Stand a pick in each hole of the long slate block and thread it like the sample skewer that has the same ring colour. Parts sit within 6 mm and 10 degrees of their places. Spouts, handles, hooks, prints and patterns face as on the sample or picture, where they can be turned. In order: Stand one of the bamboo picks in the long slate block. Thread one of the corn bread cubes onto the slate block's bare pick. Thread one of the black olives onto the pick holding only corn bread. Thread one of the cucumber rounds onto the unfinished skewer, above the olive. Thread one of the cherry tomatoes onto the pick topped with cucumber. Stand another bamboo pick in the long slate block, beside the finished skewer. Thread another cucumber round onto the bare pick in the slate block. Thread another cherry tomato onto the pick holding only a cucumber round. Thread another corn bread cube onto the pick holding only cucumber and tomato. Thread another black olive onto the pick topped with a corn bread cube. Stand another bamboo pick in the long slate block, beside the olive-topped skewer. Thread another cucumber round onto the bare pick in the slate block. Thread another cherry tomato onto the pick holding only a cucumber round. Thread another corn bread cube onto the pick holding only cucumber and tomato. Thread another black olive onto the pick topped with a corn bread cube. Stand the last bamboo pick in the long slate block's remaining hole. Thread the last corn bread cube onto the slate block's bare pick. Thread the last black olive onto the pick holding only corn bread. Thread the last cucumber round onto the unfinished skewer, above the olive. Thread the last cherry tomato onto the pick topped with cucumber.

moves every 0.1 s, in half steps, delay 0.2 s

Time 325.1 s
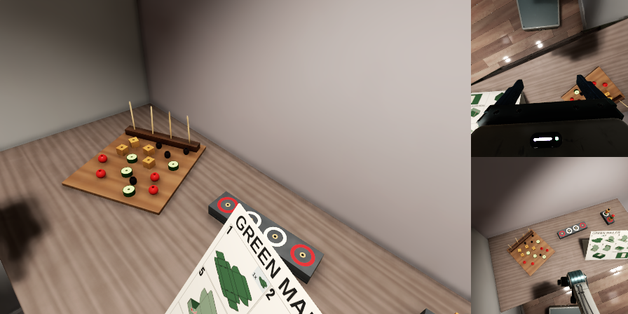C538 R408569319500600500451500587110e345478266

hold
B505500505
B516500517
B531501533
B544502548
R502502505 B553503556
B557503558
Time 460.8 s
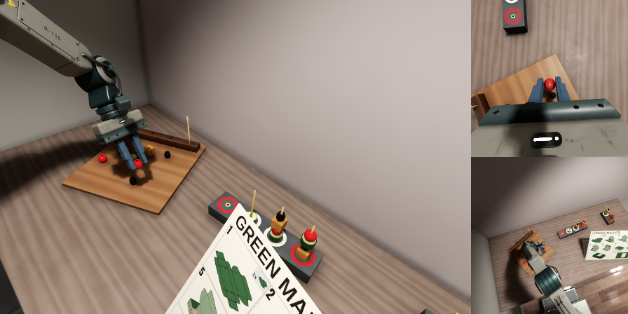C538 R456615382539587468437500422024e395508344

R597472470
R597474470
R598474468
R598474468
R598476468
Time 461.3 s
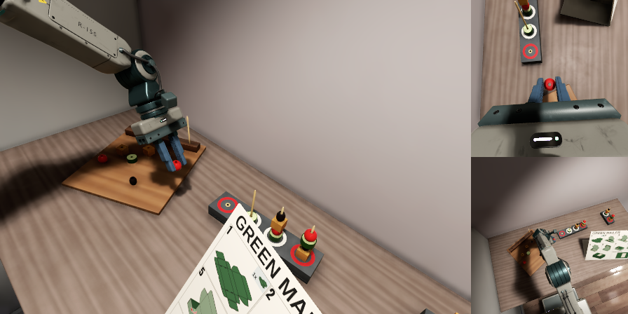C538 R480608374539587468437500422024e407510338

R597478470
R595480471
R590486470
R574494475
R553500485
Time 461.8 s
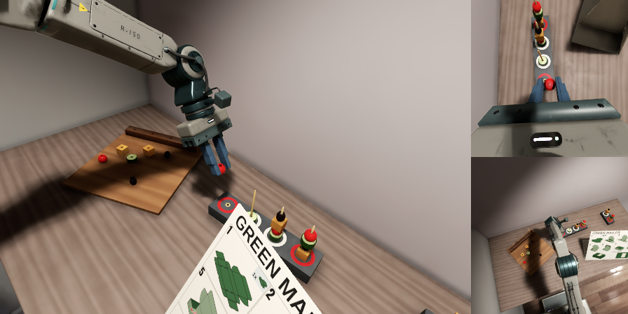C538 R506602366538587468437500422024e421518333

R526504493
R508508497
hold
hold
hold
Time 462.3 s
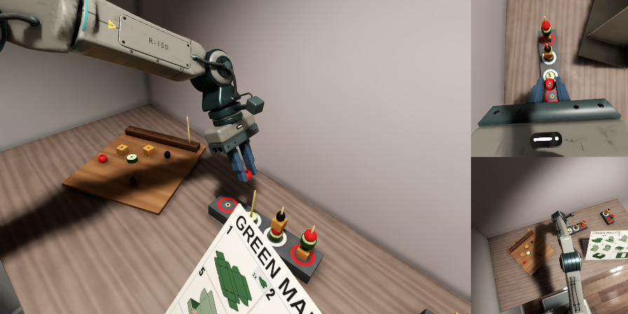C538 R516603362539587468437500422024e425522333

R508500493
R519502485
R525506482
R524508481
R515510488
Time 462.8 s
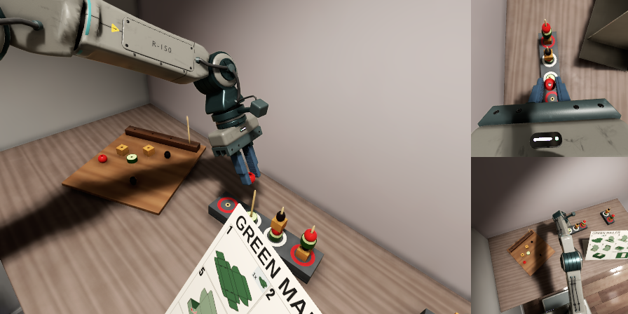C538 R519603360539587468437500422024e427524332

R507512495
R503516499
R500520500
R500526500
R500528500
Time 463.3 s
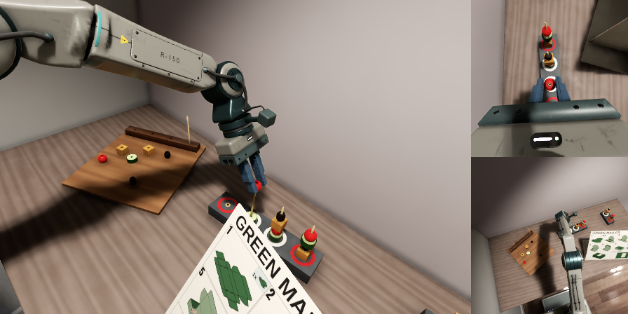C538 R521607358539587468437500422024e429526331

R501532498
R501534498
R501534498
R500534500
R500534500
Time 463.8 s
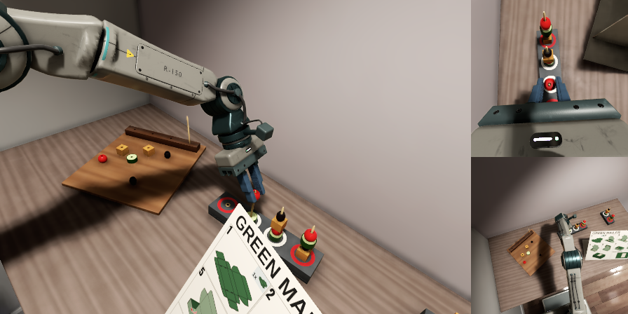C538 R521615358539587468437500422024e430529333

R500534500
R501534498
R501534498
R500534500
R500534500
